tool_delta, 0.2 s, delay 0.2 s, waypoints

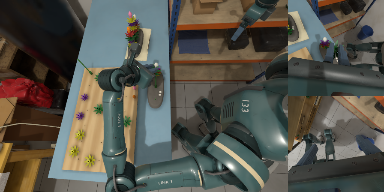R 404 481 472, 0 100 0, 74 0 68, 110. L -3 446 273, 53 65 55, 72 0 -70, 13. Base. Camera 681, -8 94 33, 100 9 0

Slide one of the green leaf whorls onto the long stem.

R500500499 L503501514500500500487
